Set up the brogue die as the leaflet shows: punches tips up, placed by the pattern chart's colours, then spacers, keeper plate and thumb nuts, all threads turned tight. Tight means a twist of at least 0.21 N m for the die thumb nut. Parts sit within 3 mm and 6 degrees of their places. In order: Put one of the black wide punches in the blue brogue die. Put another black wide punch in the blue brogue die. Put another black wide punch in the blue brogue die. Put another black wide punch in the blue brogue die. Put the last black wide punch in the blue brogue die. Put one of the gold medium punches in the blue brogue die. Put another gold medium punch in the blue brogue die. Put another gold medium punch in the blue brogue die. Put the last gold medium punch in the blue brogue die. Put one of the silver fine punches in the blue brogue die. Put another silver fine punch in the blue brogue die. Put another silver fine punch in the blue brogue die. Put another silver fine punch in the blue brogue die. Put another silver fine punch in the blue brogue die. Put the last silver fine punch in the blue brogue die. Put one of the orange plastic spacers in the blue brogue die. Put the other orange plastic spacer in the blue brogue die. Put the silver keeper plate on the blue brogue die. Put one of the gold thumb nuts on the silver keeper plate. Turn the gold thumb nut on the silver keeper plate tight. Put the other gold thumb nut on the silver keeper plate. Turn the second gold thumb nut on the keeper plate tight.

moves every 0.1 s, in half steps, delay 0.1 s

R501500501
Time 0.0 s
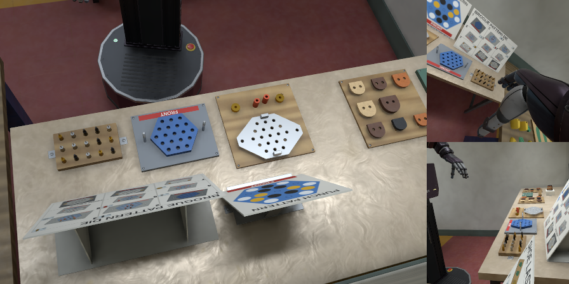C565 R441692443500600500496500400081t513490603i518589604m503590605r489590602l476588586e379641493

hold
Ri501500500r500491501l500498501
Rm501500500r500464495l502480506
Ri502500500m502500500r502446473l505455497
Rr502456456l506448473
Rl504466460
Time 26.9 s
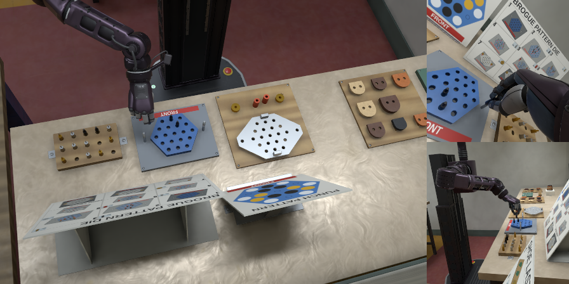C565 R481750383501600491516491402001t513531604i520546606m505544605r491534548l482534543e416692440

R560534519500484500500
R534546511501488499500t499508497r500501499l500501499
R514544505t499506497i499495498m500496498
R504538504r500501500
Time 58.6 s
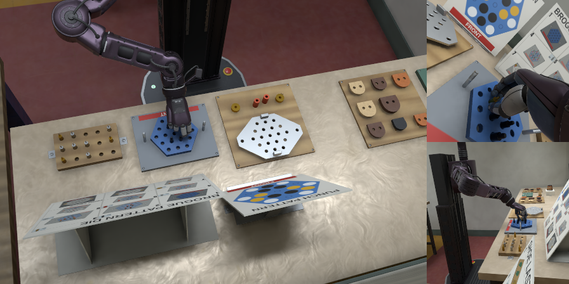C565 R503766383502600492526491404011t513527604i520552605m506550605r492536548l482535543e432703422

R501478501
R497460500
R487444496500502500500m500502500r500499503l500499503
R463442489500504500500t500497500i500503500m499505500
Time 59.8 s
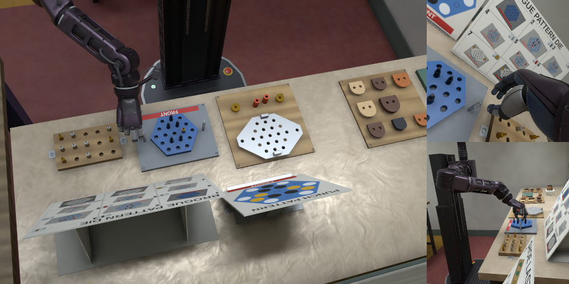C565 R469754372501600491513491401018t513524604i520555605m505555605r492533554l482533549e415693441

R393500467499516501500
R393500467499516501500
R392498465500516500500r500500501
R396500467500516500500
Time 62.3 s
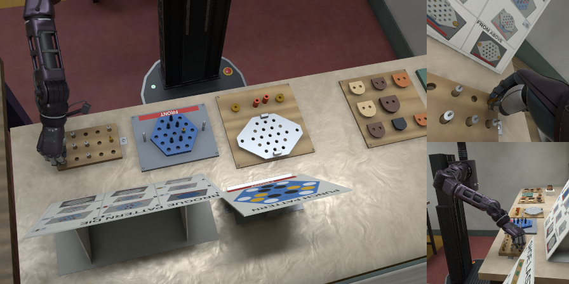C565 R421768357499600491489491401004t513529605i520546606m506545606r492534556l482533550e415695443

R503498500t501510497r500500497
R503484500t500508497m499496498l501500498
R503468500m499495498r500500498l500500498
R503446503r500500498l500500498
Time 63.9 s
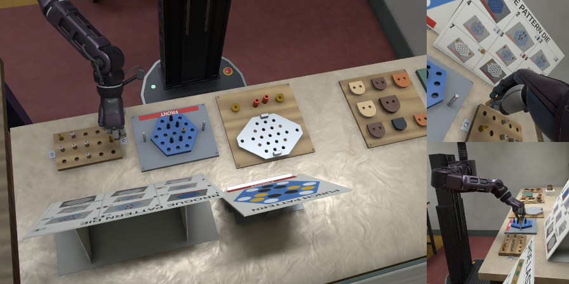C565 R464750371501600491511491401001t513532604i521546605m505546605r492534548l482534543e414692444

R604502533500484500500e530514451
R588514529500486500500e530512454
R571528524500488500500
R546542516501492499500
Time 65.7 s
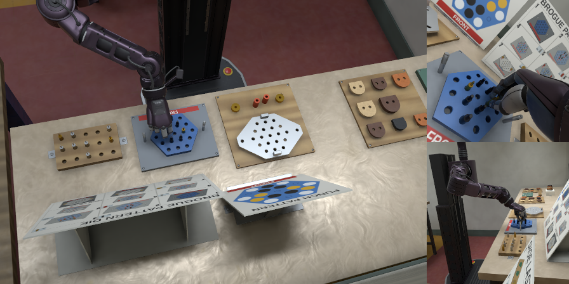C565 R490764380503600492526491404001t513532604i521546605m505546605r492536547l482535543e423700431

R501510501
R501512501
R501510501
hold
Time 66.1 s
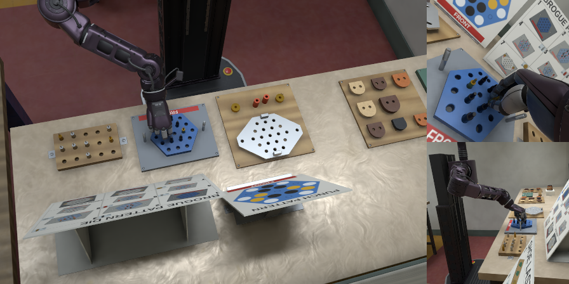C565 R490766380503600492526491404001t513532604i521546605m505546605r491536547l482535543e424701431

hold
Rt501508497i498495498m500496498
Rt500503499i499498499m500499499
Rt500499500i500501500m500501500
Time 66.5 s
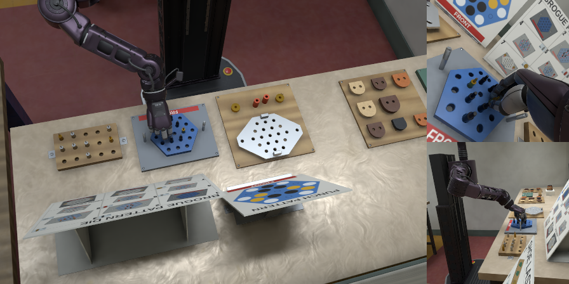C565 R490766380503600492526491404002t513532604i520546605m505546605r491536547l482535543e424702431

Rt500497500i501503500m500503500
Rt500496500i500505500m500505500
Ri500504500m500504500
Ri500503500m500503500r500500501l500500501
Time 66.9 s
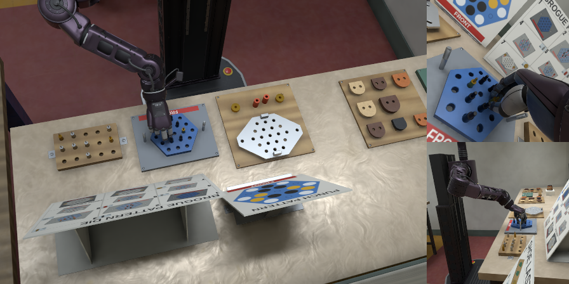C565 R490766380503600492526491404009t513528604i521550605m505550605r491536547l482535543e424702431

Ri500502500l500498502
R501496501m500501500r500500501l500499502
R501486501r500500501
R500470500r500500501l500500501
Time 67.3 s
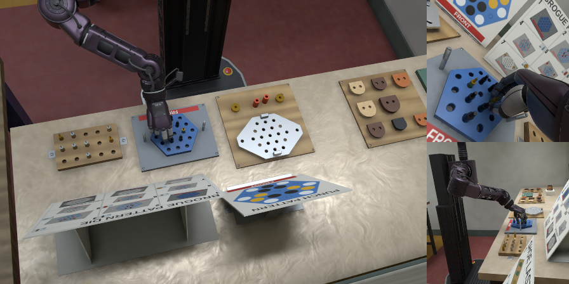C565 R490766380503600492526491404012t513527604i520552605m505552605r491536548l481534545e424702431

R493452499499504501500r500497503l500500502
R480440498500508500500t499497500i500502500m500503500r500498503l500500502
R448450494500514500500r500499502l501499504
R418468490500518500500r500500502
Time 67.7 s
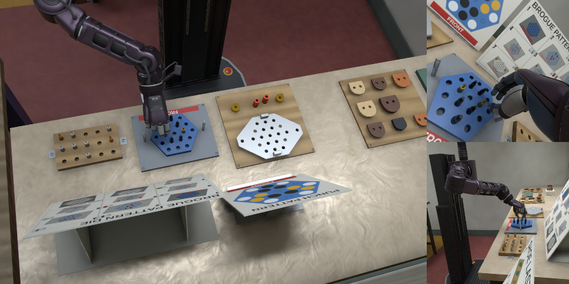C565 R487757379502600491523491403015t513526604i520553605m505553605r491534551l481534547e422698432

R397486489500522500500
R391494487500524500500t500499500r500500502
R396502486500526500500r500500502
R402508486501526501500
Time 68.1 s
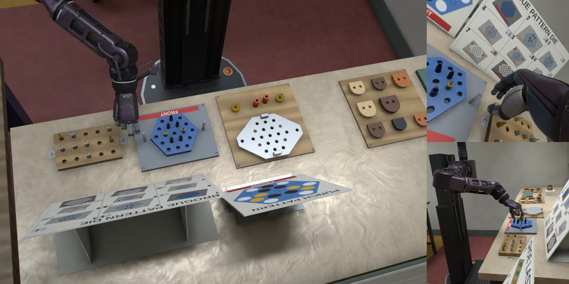C565 R467754377501600491508491401018t512524604i520554605m505555605r491534553l482533549e414693443

R423526490501524501500r500500502
R446544493499522501500
R472554498499516501500
R492550500499510501500
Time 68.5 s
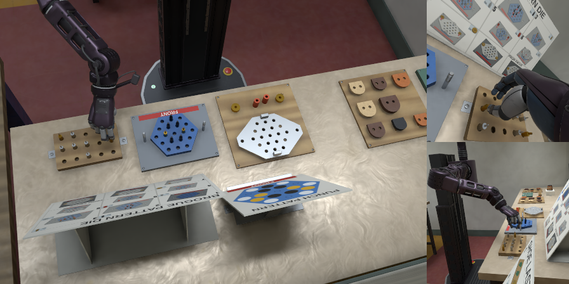C565 R452760375499600491492491401018t512524604i520554605m505555605r491534556l482533550e412692448

R501540501500506500500
R503530500
R503516500
hold
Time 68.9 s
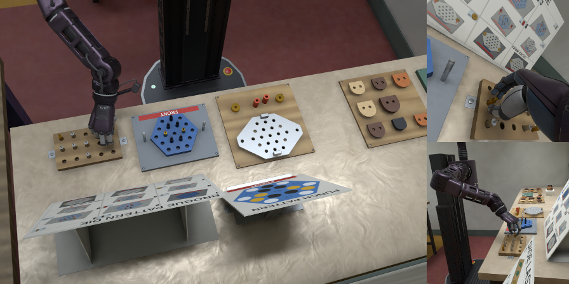C565 R452768375499600491488491401018t512524604i520554605m505555605r491534556l482533550e413694446

R501500501
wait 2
Rt500504500i499495500m500495500
hold
Rt500504500i500495500m500495500
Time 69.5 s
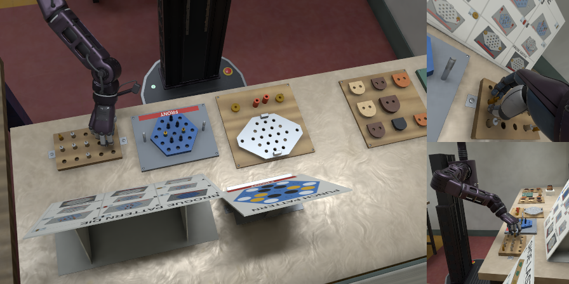C565 R452768375499600491488491401015t512525604i520552605m505553605r491534556l482533550e413695445

Rt500504500i500495500m500495500
Ri500495500m500495500
Rt500504500i500494500m500495500
Rt500501500i500494500m500495500
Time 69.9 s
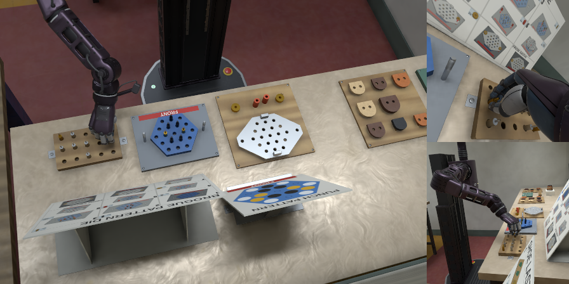C565 R452768375499600491488491401005t513529604i520547606m505547605r491534556l482533550e413695445

Rt500503499i499498499m500499499
Rt501508497i499498498m500497498r500500498l500500499
Rt502513495i498497497m499496496l501500498
R501492501i499496498m499495497r500500497
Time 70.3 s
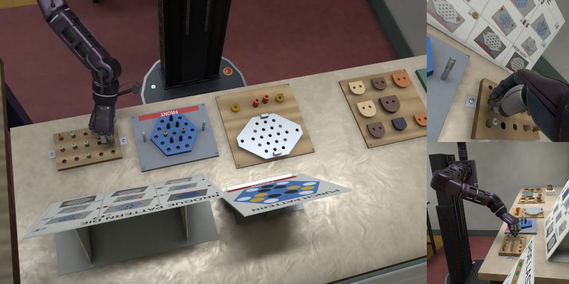C565 R452768375499600491488491401003t513530604i520545605m506546605r491534555l482533549e413695445

R501480501t501511497i499494498l501500498
R503460500t501509497i499493498r500500498l500500498
R503442500500496500500r500500498
R516428501500494500500r500500498l500500498
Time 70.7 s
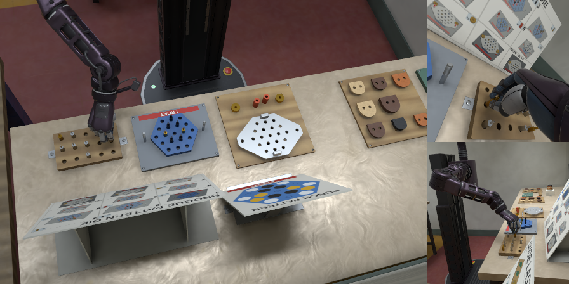C565 R452763375499600491488491401001t513532604i521545605m505545604r492533552l482533547e413693446

R540426505500490500500
R569440506499488501500t501510497m500495498r500500498l500501498
R593468507501484501500
R608490506501482501500e527516443
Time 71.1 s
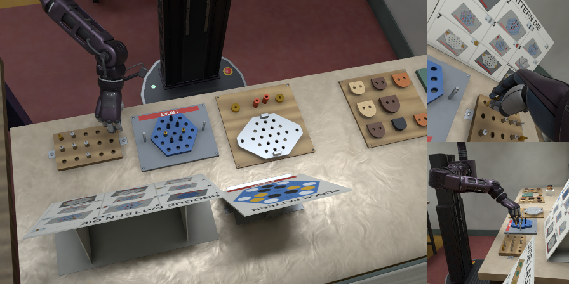C565 R461750375499600491495491401000t513532604i521545605m505545605r492533550l482534545e412691447

R610498506500480500500r500501498l500501499e536514437
R612498508500480500500
R613500509500480500500
R611500509500480500500
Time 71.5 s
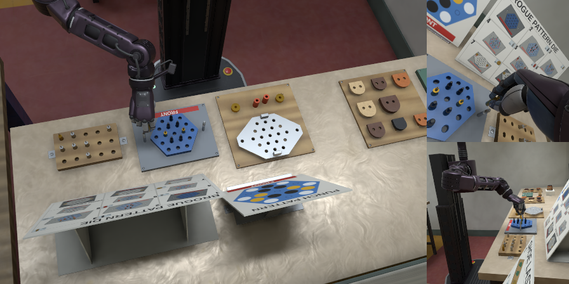C565 R483750377500600491509491401000t513532604i521545605m505545605r492534548l482535543e419694435

R606502508499480499500
R595510508499482499500
R577524507500486500500
R554536507501488499500
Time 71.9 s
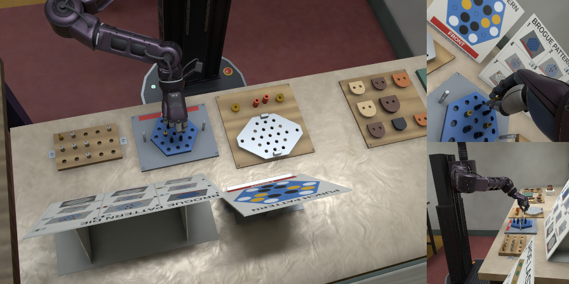C565 R503751378502600491521491403000t513532604i521545605m505545605r492534548l482535543e430699423

R530544504500492500500
R511542503
R503534503500498500500
R501522501
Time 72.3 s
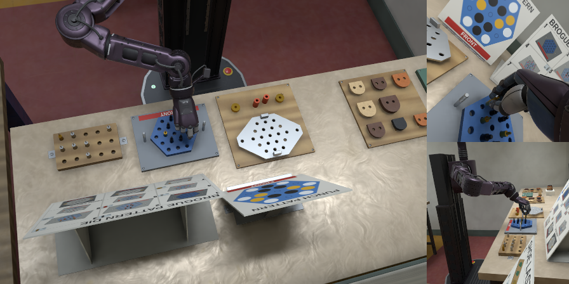C565 R508759379502600492526491404000t513532604i521545605m505545605r492534548l482535543e435704419

R501510501
R501502501
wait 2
R501500501
R501506501
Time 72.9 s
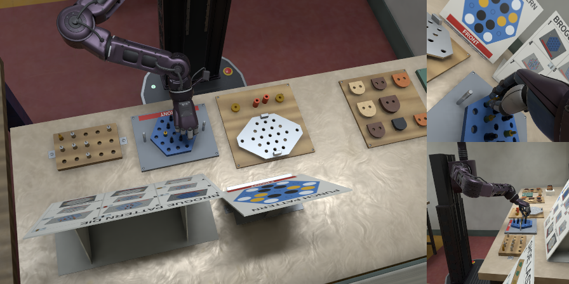C565 R508762379502600492526492404000t513532604i521545605m505545605r492534548l482535543e436705420

R501510501
R501512501
R503510503
R503510503
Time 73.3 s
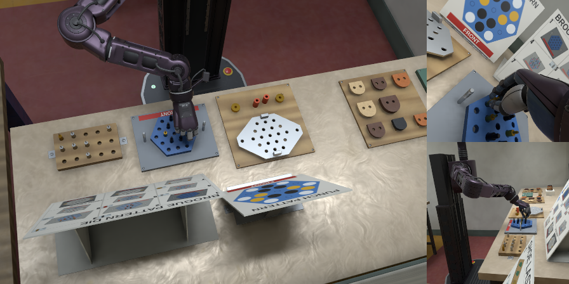C565 R508763379502600492526492404000t513532604i521545605m505545605r492534548l482535543e436706420

R501510501
R501512501e501498499
R501510501
hold
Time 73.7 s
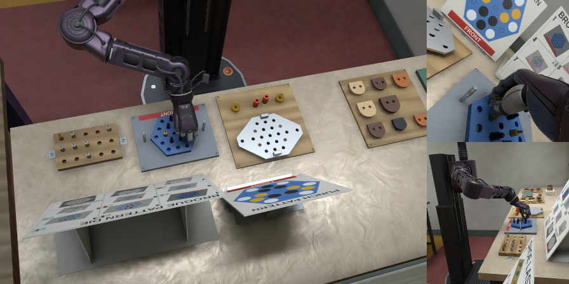C565 R508766379502600492526492404000t513532604i521545605m505545605r492534548l482535543e436707420

hold
hold
Rt501508497i498495498m500496498r500501500
Rt500502499i499500499m500501499r500500502l500500501
Rt500496500i500505500m501505500r500499505l500499503
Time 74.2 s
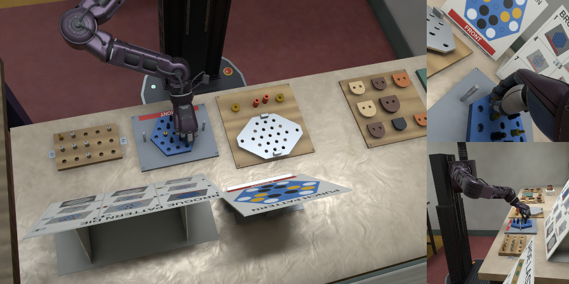C565 R508766379502600492526492404000t513532604i521545605m505545605r492534548l482535543e437707419

Rt499494501i500507500m501507501r500499504l501498506
Rt499494501i500506500m501506501
Ri499504500r500500502
R501490501t500499500i499501500m500501500
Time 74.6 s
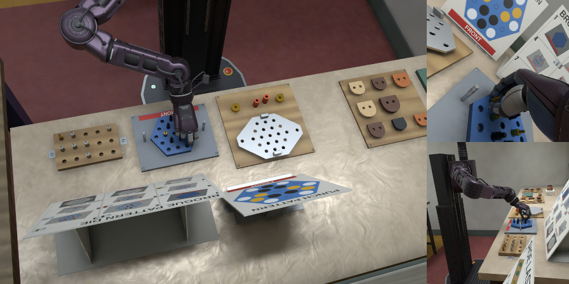C565 R508766379502600492526492404012t513527604i520552605m506552605r492534552l482533548e437707419

R501476501r500500502l500500501
R493458502i500499500r500500502
R482442502500502500500
R456442499500504500500t500497500i500502500m500502500
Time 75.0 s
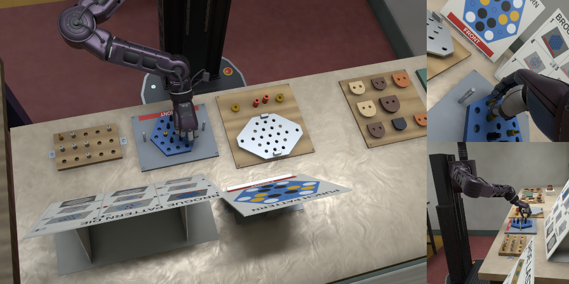C565 R508762379502600492526492404014t513526604i520553605m506553605r492534554l482533550e436705420

R422460497500506500500
R395482496500510500500
R384492497500512500500t500499500
R383498495500512500500
